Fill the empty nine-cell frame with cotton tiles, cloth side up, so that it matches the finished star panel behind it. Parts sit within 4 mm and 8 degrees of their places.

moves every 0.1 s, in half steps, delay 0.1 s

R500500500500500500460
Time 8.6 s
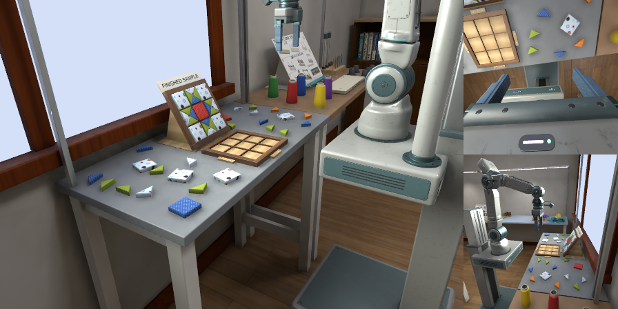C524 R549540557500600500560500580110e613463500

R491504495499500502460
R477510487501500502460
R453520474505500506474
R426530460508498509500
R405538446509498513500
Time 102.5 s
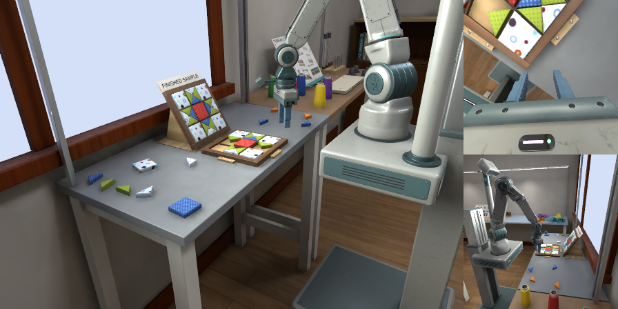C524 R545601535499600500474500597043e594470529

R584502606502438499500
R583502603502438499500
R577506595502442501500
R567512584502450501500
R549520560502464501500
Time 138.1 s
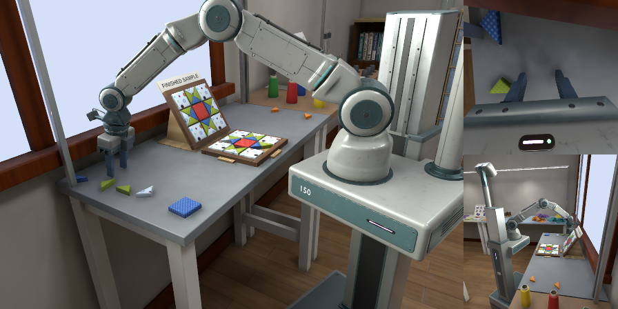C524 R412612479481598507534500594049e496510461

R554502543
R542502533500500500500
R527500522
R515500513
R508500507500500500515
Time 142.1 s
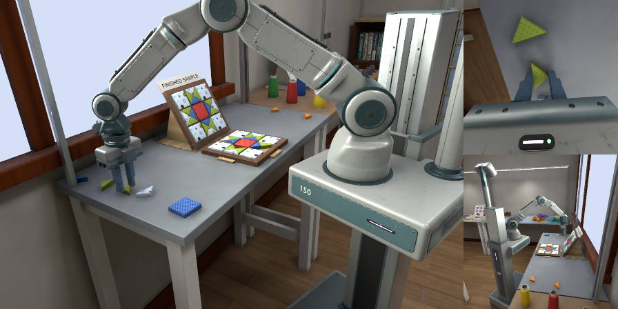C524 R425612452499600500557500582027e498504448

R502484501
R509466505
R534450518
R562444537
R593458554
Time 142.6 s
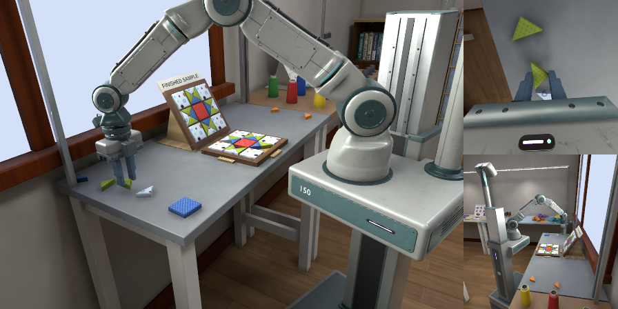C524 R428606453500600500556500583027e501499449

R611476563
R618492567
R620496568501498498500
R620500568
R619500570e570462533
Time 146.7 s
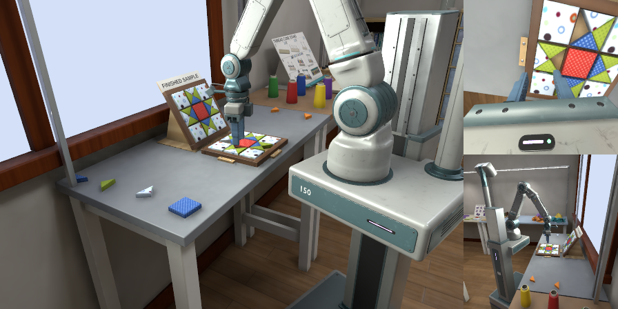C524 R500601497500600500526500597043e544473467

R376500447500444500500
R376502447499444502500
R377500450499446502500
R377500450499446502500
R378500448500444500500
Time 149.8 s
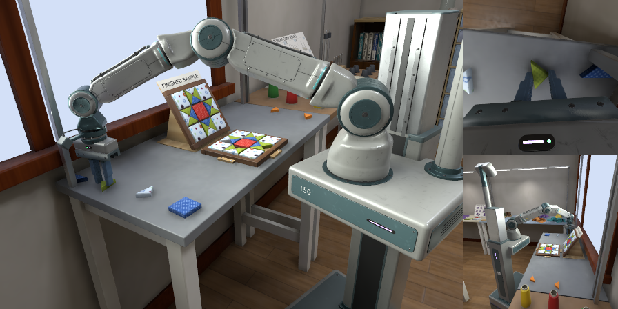C524 R408612460500600500408500538027e490523463

R505470504500504500500
R527452516500516500500
R551448533500528500500
R577454551500542500500
R592474562498552499500
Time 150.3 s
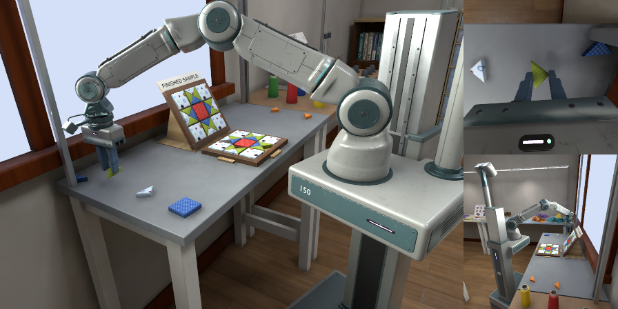C524 R414603464499600500414499551027e495514465

R599490568499558498500
R603496569499558498500
R603498567501558498500
R603500567501558498500
R601500569501558498500
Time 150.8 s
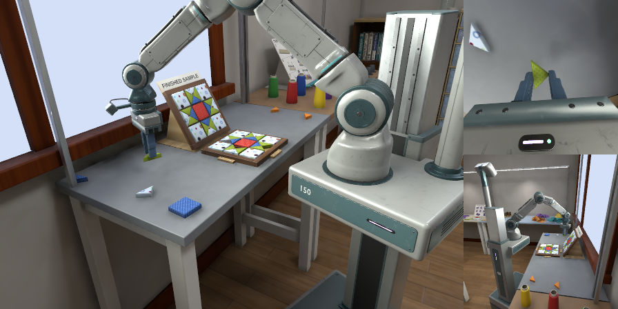C524 R440600481500600500449500586027e511495471

R600500571500558500500
R600498571500558500500e558464515
R600500573501558498500
R597500576499558498500
R595500575500558500500
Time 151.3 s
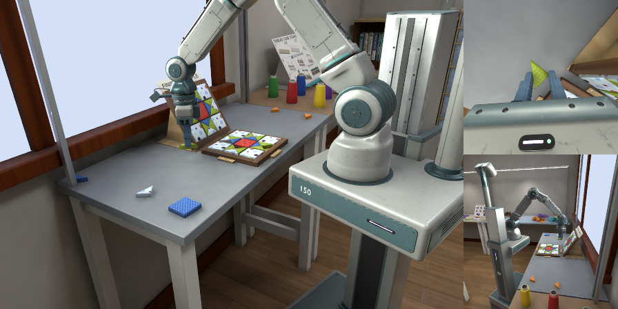C524 R466601499500600500499500600027e526485474

R596500578500558500500
R592502577501556498500
R581506571501550498500
R568512559501542498500
R548516541500530500500
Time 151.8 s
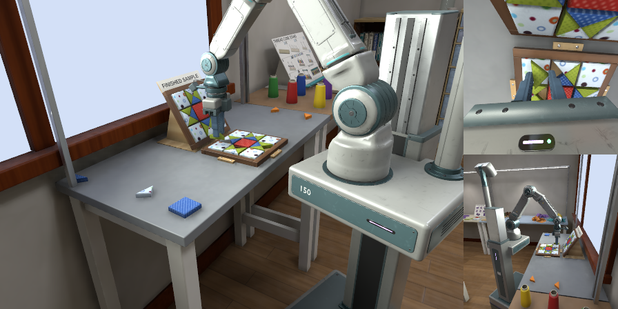C524 R488601518500600500545500589027e535481478

R528520525500518500500
R513518512
R503512503
R500504500500500500500
hold
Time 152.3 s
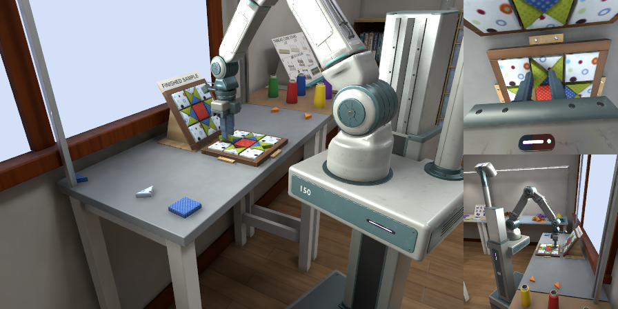C524 R494605522500600500555500583027e536482481

hold
R497504497500500500504
R495508496
R494512498
R498514499
R501512502
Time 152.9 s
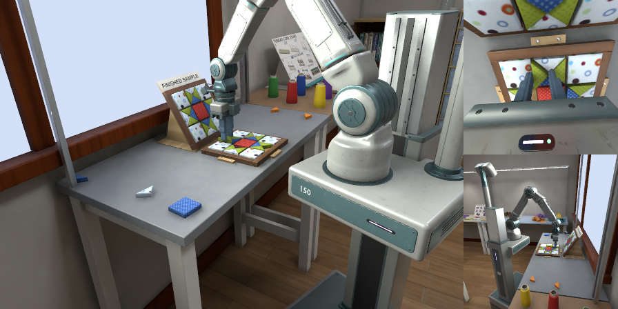C524 R493607522500600499555500583027e535483481

R503506503
R503504505
R501504502502500501510
R500502500502498501508
hold
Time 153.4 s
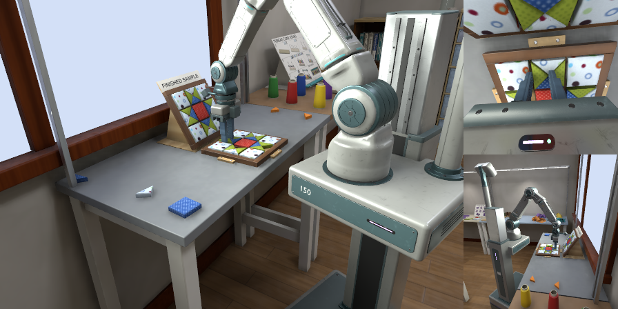C524 R494609523500600500555500583028e534484482

hold
R500498500
R499484498
R493470490500496500500
R474462461500480500500
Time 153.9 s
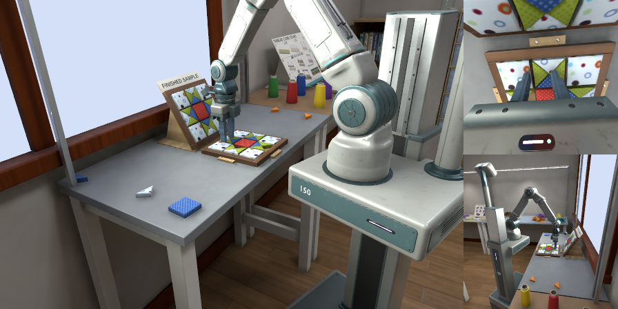C524 R493607522500600500555500584035e535483482

R454466428498464499508e503482468
R436476404500450500500e494486465
R429488394500444500500e483494466
R424496388500442500500e472500467
R424500388500442500500e467506470
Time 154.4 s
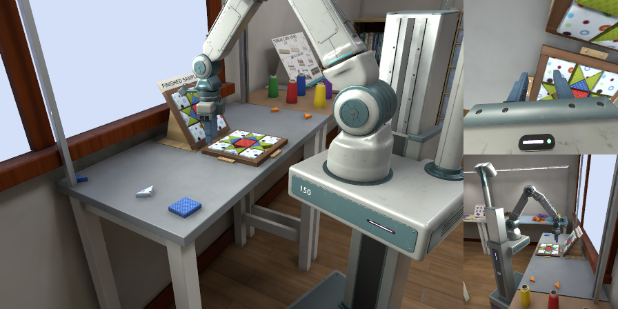C524 R479601502500600500520500598043e534479474

R426500389500442500500e464508473
R426500389500442500500
R426498389500442500500
R426500387498442499500
R424500388498442501500
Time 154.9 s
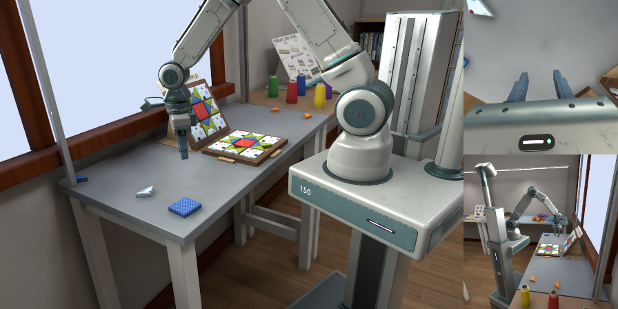C524 R460601474500600500469500595043e525482466

R425504391499444502500
R431508399500448500500
R441512410500454500500
R458520438499466502500
R476524462499480502500
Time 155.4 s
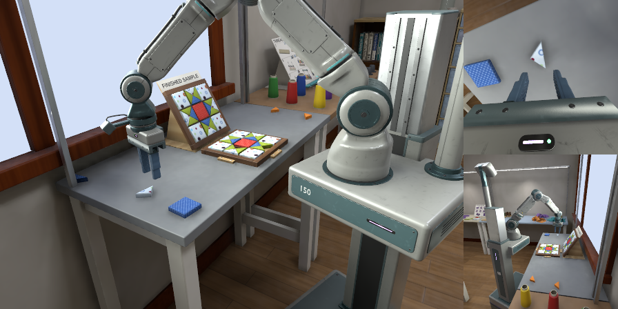C524 R443602448500600500430500572043e512489459

R490520485
R495512494500498500500
R500506500
hold
hold
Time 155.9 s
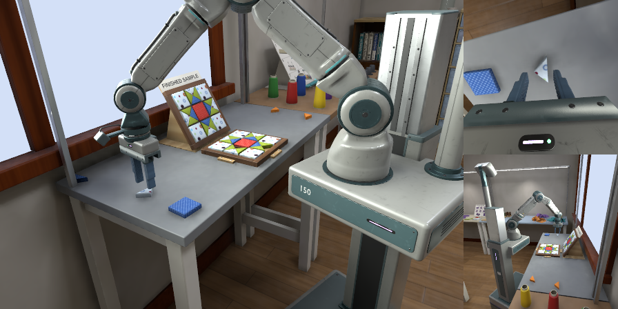C524 R441606445500600500426500567043e508493457

hold
R500512500
R500522500
R500528500
R502524501e491514510
R502518501e493510508
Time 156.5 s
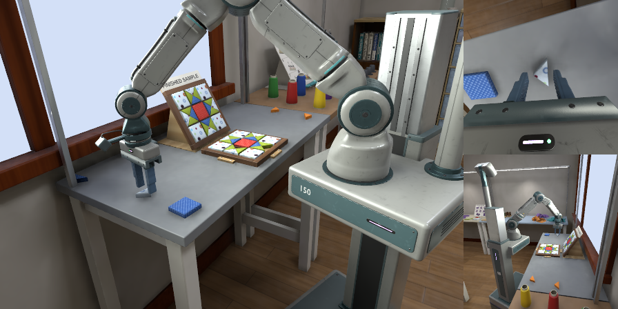C524 R441610445500600500426500567043e507495457

R500510500500500500460
R500504500500500500460
R500500500500500500473
hold
R500498500
R502484501
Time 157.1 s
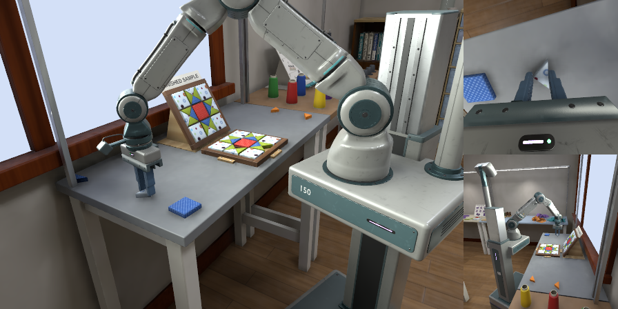C524 R441612445500600500426500568027e505496459

R507468504500506500500
R525452520500526500500
R546448536500550500500
R567458551500568500500
R577474558500580500500
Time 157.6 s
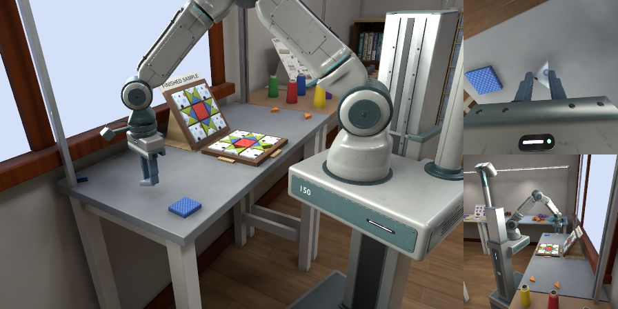C524 R446604449500600500439500579027e512489458

R583490559501584498500
R582496561501586498500
R582500561500586500500
R584500562500586500500
R584500562499584498500
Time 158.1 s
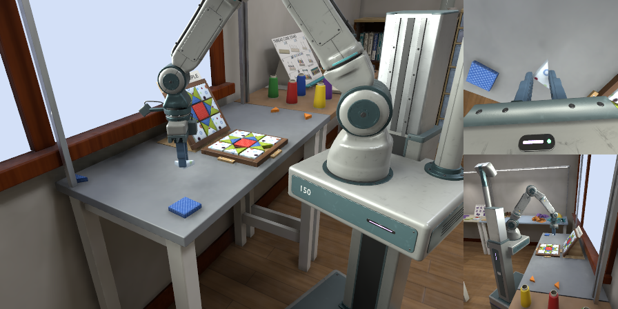C524 R466601464499600500508500600027e526478457

R582500561499584498500
R582500561501586498500
R584500562501586498500
R584500562500584500500e539486509
R582500563500584500500e537488511
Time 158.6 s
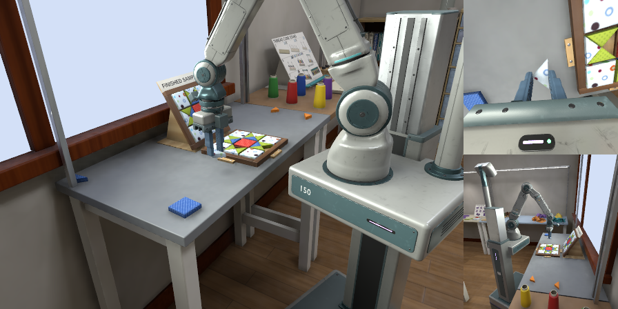C524 R488601479500600500575500566027e536473456

R582500561501586498500e531490507
R583500559501586498500e525492507
R582500561501584498500
R582502561501584498500
R575506557501578498500
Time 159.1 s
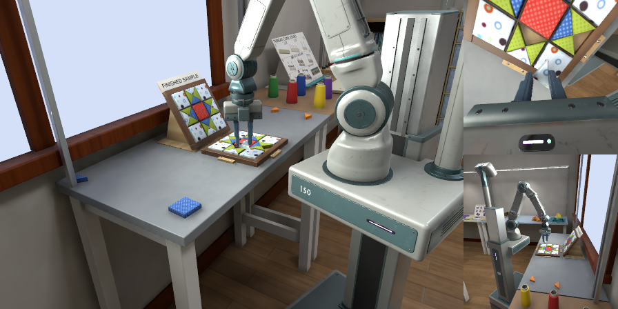C524 R509601495500600499600500497027e544470459

R567510549502568499500
R550516537502550501500
R533518524500532500500
R516516511500516500500
R505512504
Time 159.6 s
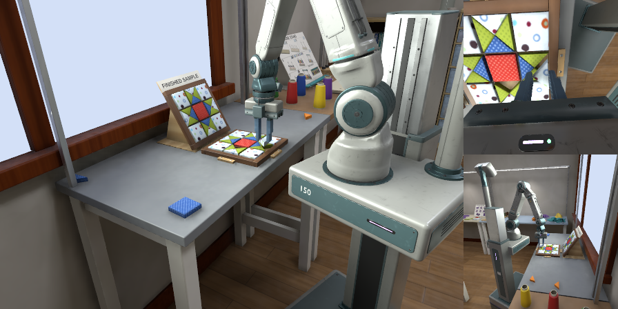C524 R524604506500600500585500447027e545471464

hold
R498504499
hold
hold
R502502499500500500504
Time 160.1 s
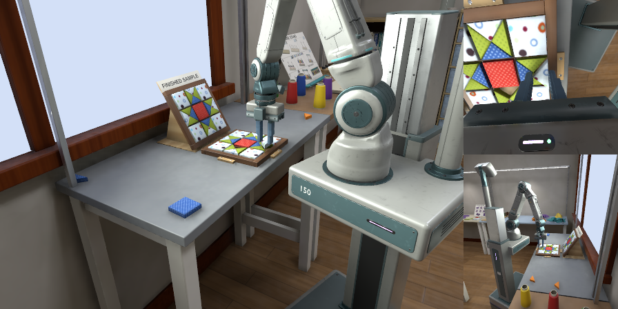C524 R524606506500600500583500445027e544472465

R507504498
R505508497
R502510499
R497508503
R494506505
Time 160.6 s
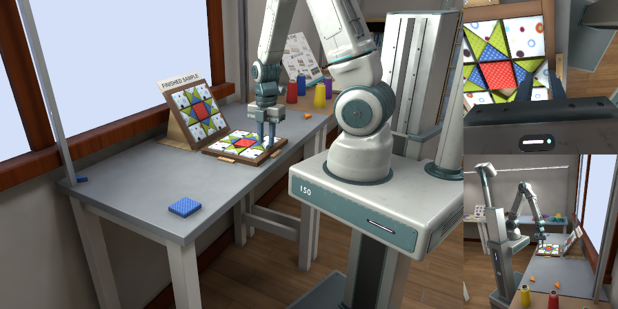C524 R525607506500600500583500445027e544473466

R494506505
R498510501500500500510
R500506500500500500508
hold
hold
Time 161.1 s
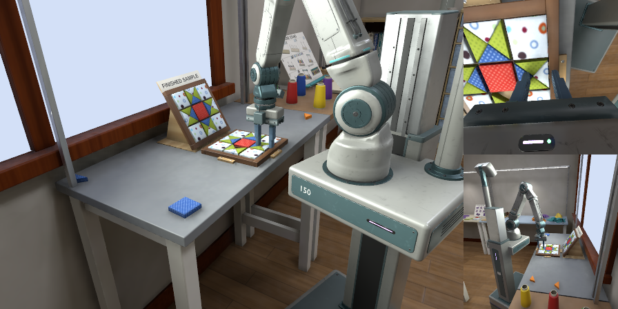C524 R524609507500600500583500445035e542474467

hold
hold
R498486499
R490472497501496498500
R462462489505482497500
R429466478507468496507
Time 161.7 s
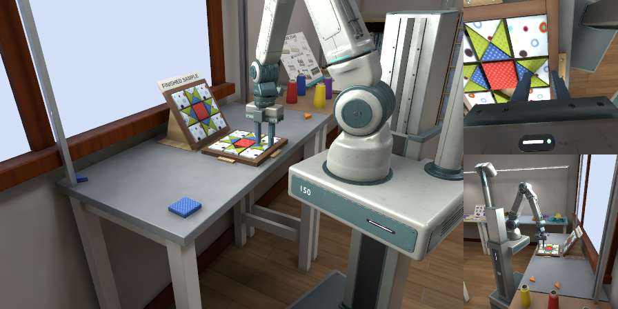C524 R524606506500600500584500445035e543473465

R400476471510456495500
R389488466510448495500
R383496464511446497500e459512476
R383498464513446499500e459516478
R381500464513446499500e455518476
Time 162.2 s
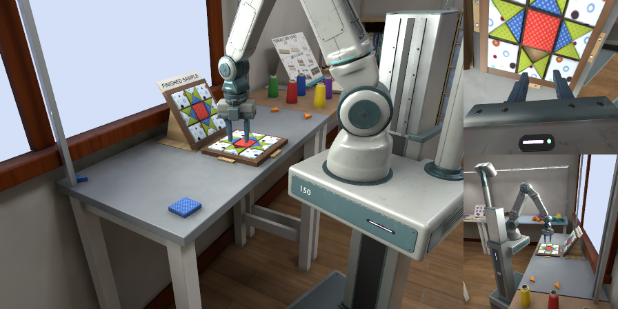C524 R500601499502600509598499481042e536473456

R381500464515444500500e453520476
R381500464514444502500
R383500464511446505500
R383500464511446505500
R383500464512446508500
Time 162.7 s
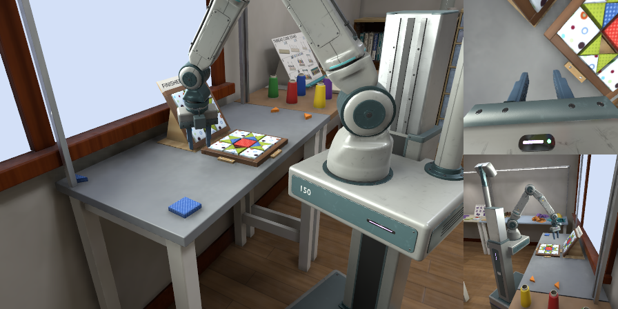C524 R470601490495598520596499529042e525478450

R381500464512446508500
R383500464510446509500
R383500466510446509500
R383500466509446511500
R381500464507444512500
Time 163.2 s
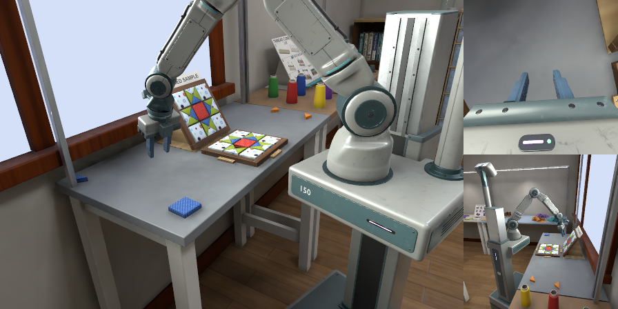C524 R440601481478595523572500570042e514486448

R383500464507444512500
R385502467505446512500
R385506467504448514500
R396512472502452513500
R413516477501458513500
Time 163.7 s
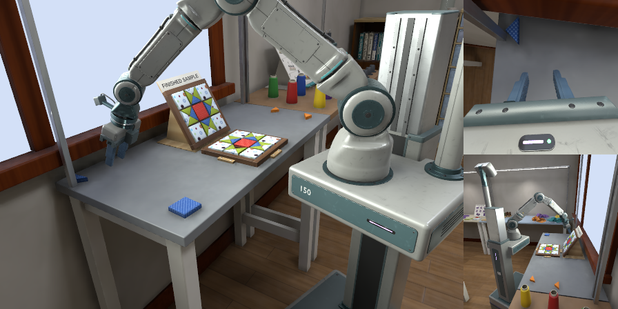C524 R410601472460591514531500595042e504497455

R440522483500472508500
R465528492500484506500
R487524496
R498514501
R502504501
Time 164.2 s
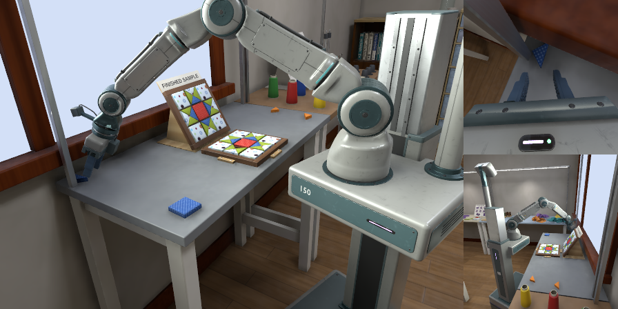C524 R396607468453588504509500600042e497508462

R500502500500500500500
hold
hold
R494510500500500500497
R487518501
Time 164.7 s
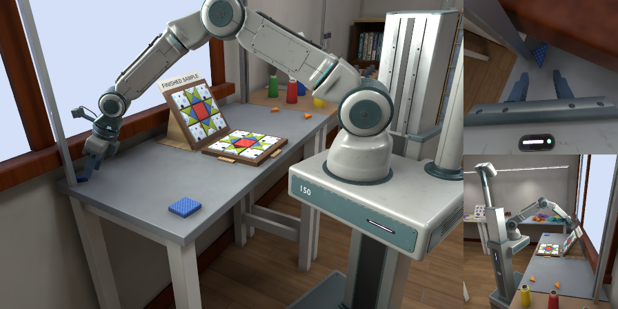C524 R396608468452588504509500600042e497509462

R483524501500500500497
R482520503
R485516502500500500497
R485510502
R488506499500500500497e495516509
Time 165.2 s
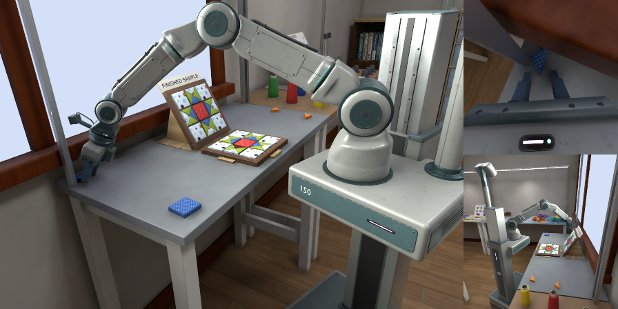C524 R392612469452588504509500600033e494514462

R492504500e498512508
R494502500499500502497e499506504
R496500501
hold
hold
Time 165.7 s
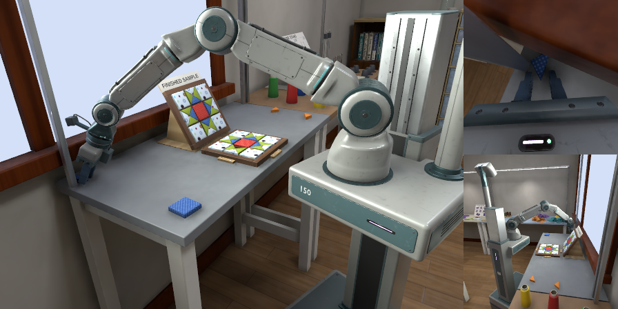C524 R390613469452588504509500600027e493517463

R500500500500500500497
hold
R500500500500500500497
hold
R500500500500500500497
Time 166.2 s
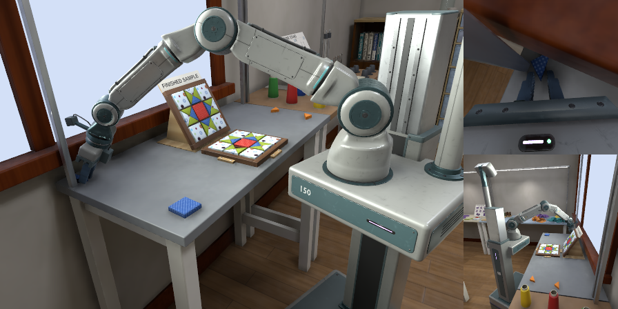C524 R390613469452588504509500600021e493517463

hold
R500500500500500500497
hold
R500500500500500500497
hold
hold
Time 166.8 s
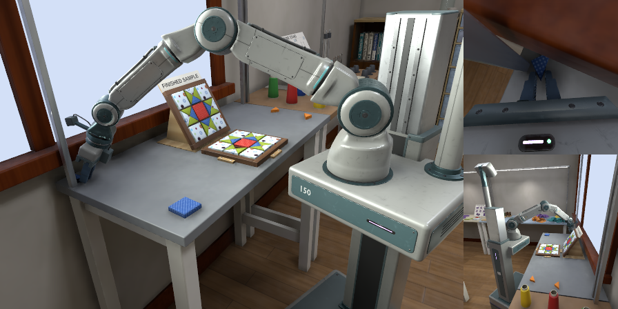C524 R390613469452588504509500600014e493517463

hold
R514500502
R529500506
R545500509
R552500507
R554500501
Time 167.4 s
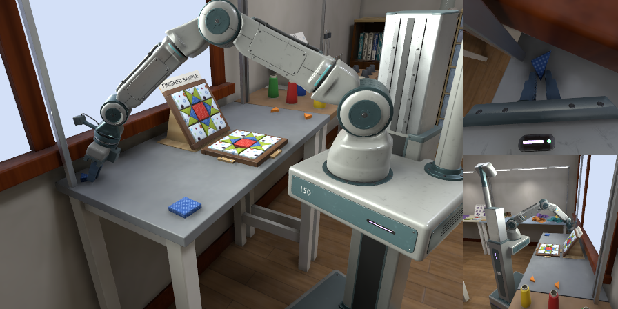C524 R396613470452588504509500600014e495513464

R554500501
R556500502
R554500501
R548500499
R539500501
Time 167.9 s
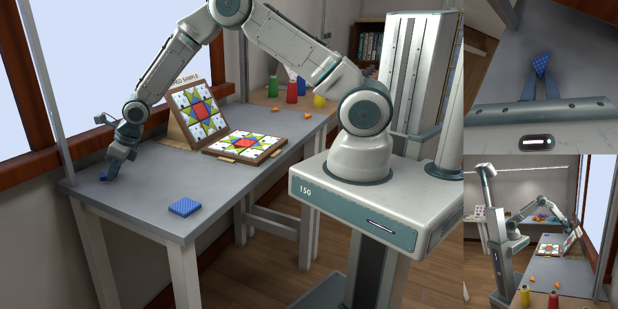C524 R410613470452588504509500600014e502503464

R527500501
R515500500501500498525
R504500499
R500500500500500500500
hold
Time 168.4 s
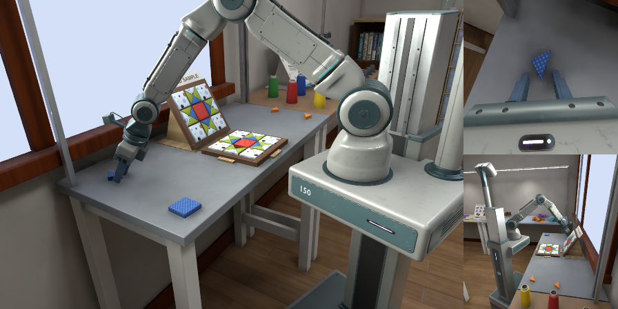C524 R415613470452588504509500600039e504500463

hold
hold
R501486498
R500470500501502498500
R496448501499508489500
R492440500497516480504
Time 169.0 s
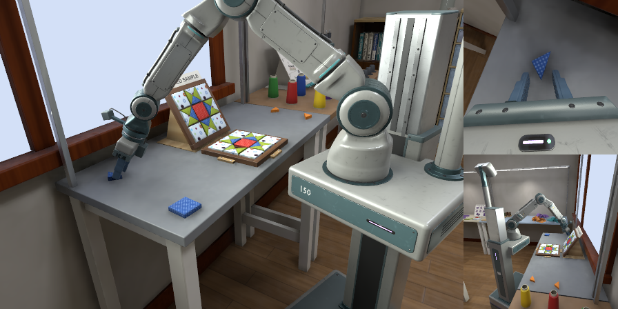C524 R415610471453588505510500599039e505498463

R487450501494524469500
R486472498492530462500
R483492501489532459500
R484502499488532461500
R487508501489528468500
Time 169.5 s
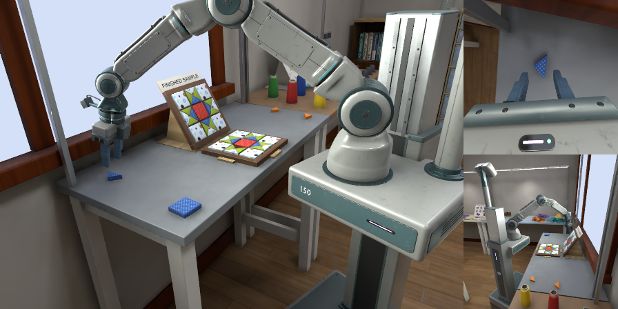C524 R411601471482598506533500594043e501502460

R490514499489524474500
R494520500491516481500
R496524501495508488500
R499520498
R501512498
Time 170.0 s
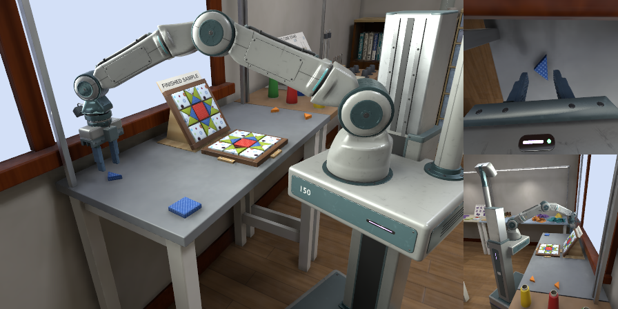C524 R409605470500600500547500588043e492518460

R500504500
hold
hold
hold
R502512501
R502522501499502502500
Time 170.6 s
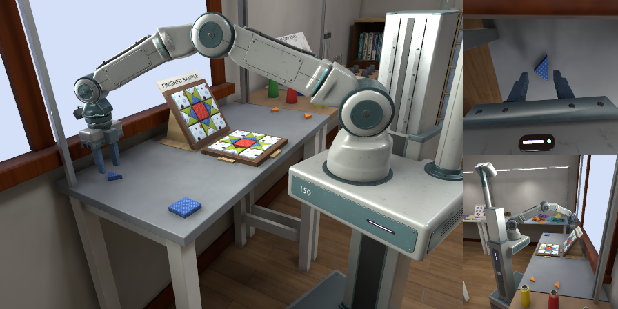C524 R409606470500600500547500588043e491519460

R500528500
R500524500
R500518500
R500510500500500500460
R500502500500500500460
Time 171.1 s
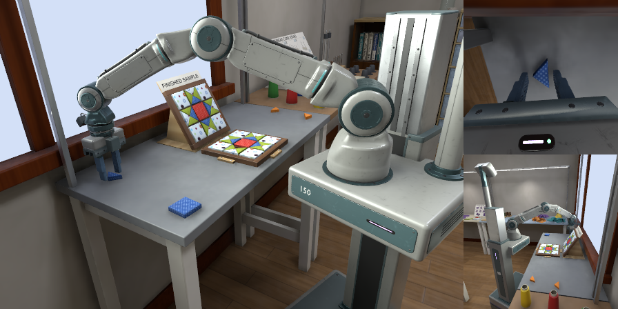C524 R409612470499600500548500588043e490521461

R500500500500500500460
hold
R500500500500500500461
hold
R500498500
R502484501
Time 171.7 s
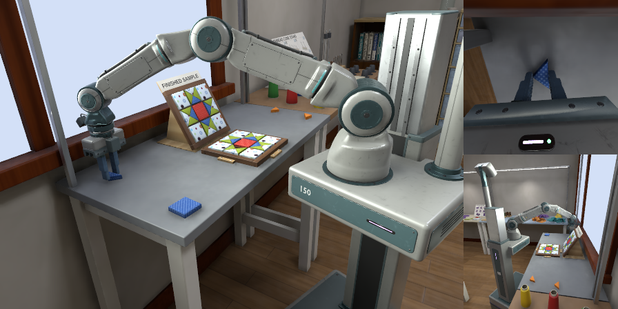C524 R409612470500600500548500588027e490521461

R508468502
R530452511
R558446523e546424520
R589456538500502500500e564408529
R610472544501504498500e573410529
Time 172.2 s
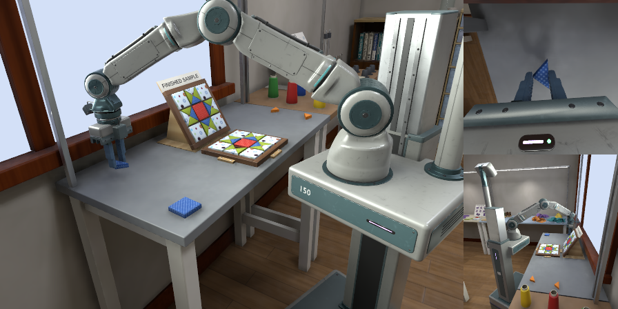C524 R417603474499600500548500588027e495511462

R622490548501504498500
R622496548501504498500
R623500548
R622498548498504499500
R622498548
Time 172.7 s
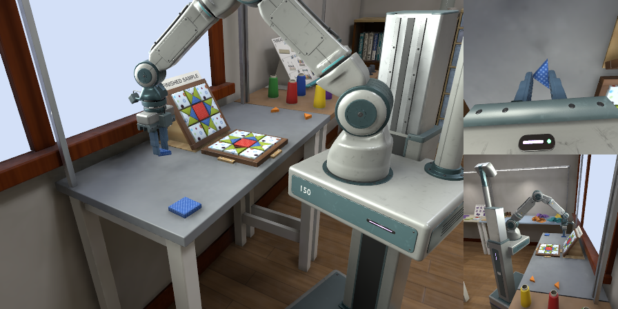C524 R447601486499600500551500586027e514491468

R621498550501504498500
R619500549501504498500
R620500547
R622502548500504500500
R620502547e566474515
